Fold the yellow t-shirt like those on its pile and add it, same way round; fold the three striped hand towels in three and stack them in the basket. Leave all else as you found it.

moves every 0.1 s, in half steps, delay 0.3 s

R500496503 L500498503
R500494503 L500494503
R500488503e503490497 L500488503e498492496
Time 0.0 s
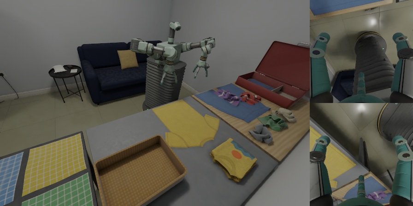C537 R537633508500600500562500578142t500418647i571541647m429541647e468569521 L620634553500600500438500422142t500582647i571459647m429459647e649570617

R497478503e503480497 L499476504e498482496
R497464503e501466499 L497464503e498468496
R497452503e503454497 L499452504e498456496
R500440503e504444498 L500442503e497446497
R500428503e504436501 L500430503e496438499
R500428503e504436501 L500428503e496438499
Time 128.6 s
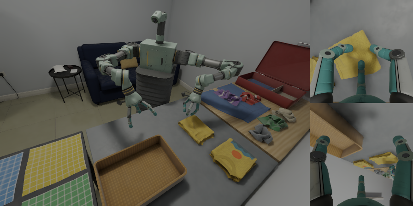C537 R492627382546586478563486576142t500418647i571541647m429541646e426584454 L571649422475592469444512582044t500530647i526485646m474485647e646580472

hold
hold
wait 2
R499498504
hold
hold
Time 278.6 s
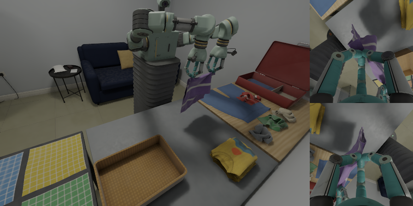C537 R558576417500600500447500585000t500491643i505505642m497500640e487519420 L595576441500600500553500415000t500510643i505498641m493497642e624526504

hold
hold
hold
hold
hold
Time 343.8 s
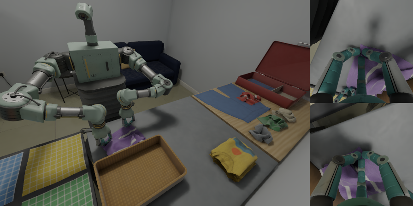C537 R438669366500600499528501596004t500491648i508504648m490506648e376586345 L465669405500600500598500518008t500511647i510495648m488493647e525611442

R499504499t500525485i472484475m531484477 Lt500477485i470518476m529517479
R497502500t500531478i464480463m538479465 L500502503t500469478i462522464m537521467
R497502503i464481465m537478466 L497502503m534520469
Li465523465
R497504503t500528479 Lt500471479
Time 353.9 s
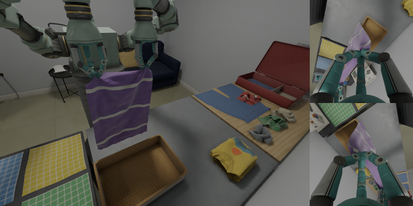C537 R454550348506599489547506588000t500494646i506502647m490507647e381506363 L494550373507599489600494503000t500507646i503494646m494495645e516515441

R530500451484500491500 L532498451484500491500
R530498451484500491500 L532498451485500490500
R531498453484500491500 L533500454485500490500
R531498453487500491500 L533498454487500491500
R531498453487500491500 L533498454487498491500
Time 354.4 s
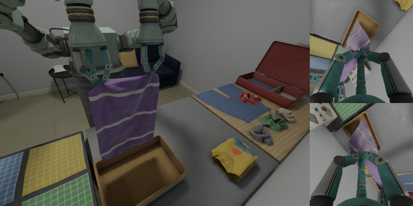C537 R460550338512597481548511587000t500494646i506502647m490507647e385508363 L501550363512597480599489504000t500507646i503494646m494495645e515516438

R530498451487500491500 L533498454487498491500
R530498451487500491500 L533500454487500491500e488524471
R530500451487500491500 L533500454485500490500
R530500451485500492500 L533498454485500492500
R531500453485500492500 L531498453485500492500
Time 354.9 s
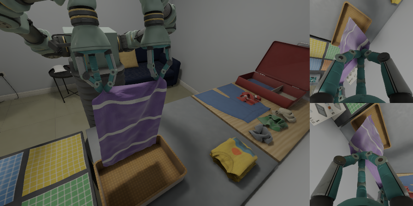C537 R466550329517595473548516586000t500494646i506502647m490507647e389510363 L507550354517595473599484506000t500507646i503494646m494495645e513518435

R531498453484502491500 L533498454487500491500
R531498453485502490500 L533498454485500490500
R530498451485500490500 L533498454485500490500
R528498453487500491500 L531500453485500490500
R530498451485500492500 L531500453487500491500
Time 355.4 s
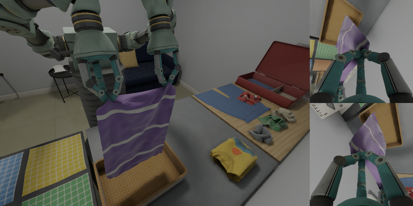C537 R473550318522591464550521584000t500494646i506502647m490507647e395513363 L514550343522591464598479507000t500507646i504494646m494495645e511521431

R530500451485500492500 L533498454487500491500
R531500453485500492500 L533498454485500492500
R528500453487500491500 L534500455485498492500
R527500457487500491500 L531500456485498492500
R518498468 L522500469
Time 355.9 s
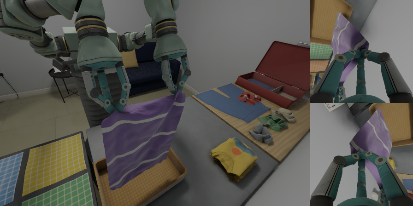C537 R479550309527586457551526582000t500494646i506502647m490507647e401517364 L520550335527586457596474509000t500507646i504494646m494495645e508524426

R509498484493500496500 L512498484494500495500
hold
hold
hold
hold
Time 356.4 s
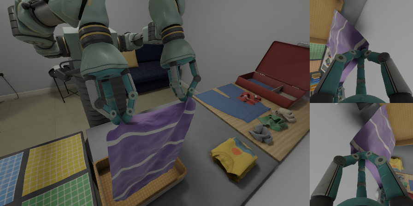C537 R485551301531581451552529580000t500494646i506502647m490507647e407521365 L526551326531581451595471511000t500507646i504494646m494494645e504527422

hold
hold
hold
hold
R495502503 L498500506
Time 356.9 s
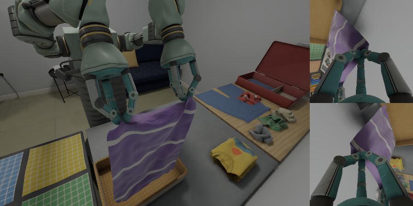C537 R485550301531581450552529580000t500494646i506502647m490507647e407521365 L526550326531581450595471511000t500507646i504494646m494494645e504527422

R495512503e513522506 L498512506e491520492
R495530503e513540506 L498528506e491538492
R496550504e510558504 L499550504e492558491
R496564504e507568498 L499564504e495568493
R496566504e505570497 L499566504e497568495
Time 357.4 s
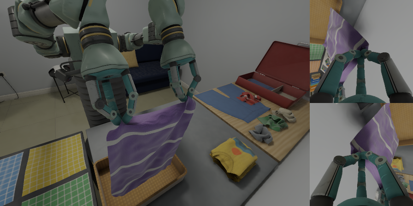C537 R485551301531581450552529580000t500494646i506502647m490507647e407522365 L526551326531581450595471511000t500507646i504494646m494494645e504527422

R495562503e506566500 L499560504e497564495
R493554505e509564502 L498554506e493560493
R493552505e512562505 L498552506e490560491
R495552506e512564505 L498554506e490560491
R496554504e513564506 L498552506e490560491
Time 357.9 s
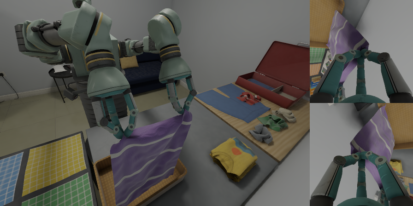C537 R485563301531581450552529580000t500494646i506502647m490507647e407532364 L526563326531581450595471511000t500507646i504494646m494494645e505538422

R496544504e518562510 L497544503e482554490
R496528502e519548512 Le478540489
R495512503
L498500506
hold
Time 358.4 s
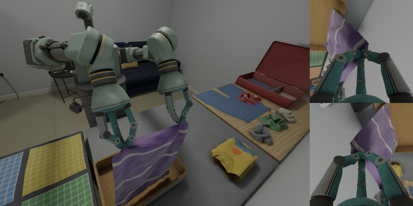C537 R485573301531581450552529580000t500494646i506502647m490507647e407543365 L526573326531581450595471511000t500507646i504494646m494494645e505549422

hold
hold
hold
hold
hold
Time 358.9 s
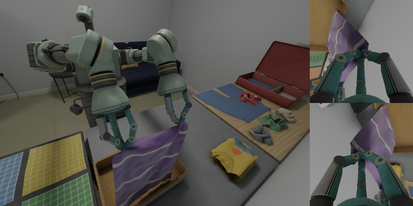C537 R485574301531581450552529580000t500494646i506502647m490507647e408545365 L526574326531581450595471511000t500507646i504494646m494494645e504551422

hold
hold
hold
hold
hold
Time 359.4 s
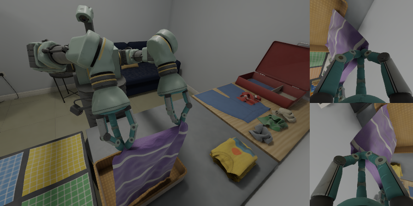C537 R485574301531581450552529580000t500494646i506502647m490507647e408545365 L526574326531581450595471511000t500507646i504494646m494494645e504551422

hold
hold
hold
hold
hold
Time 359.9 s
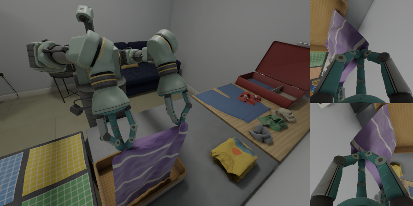C537 R485574301531581450552529580000t500494646i506502647m490507647e408545365 L526574326531581450595471511000t500507646i504494646m494494645e504551422

R496514507503500503500 L496512504503500503500
R495528509507500504500 L495528506507500504500
R496542510512500508500 L493542507510500506500
R495546512513500509500 L492548509512500508500
R488540519513500509500 L487540518513500509500
R481532531513500509500 L482532529513500509500
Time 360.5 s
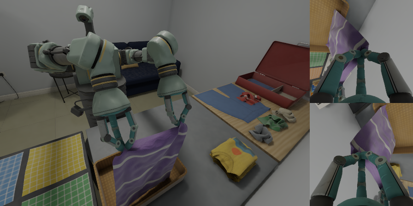C537 R485577301530582452552528581000t500494646i506502647m490507647e408546365 L525577326530582452595472511000t500507646i504494646m494494645e504552422

R474522538512500508500 L477522538513500509500
R472518544512500508500 L474516541512500508500
R470516543513500506500 L473516543513500506500
R473518543515500508500 L474518541515500508500
R474522538515500508500 L476522540515500508500
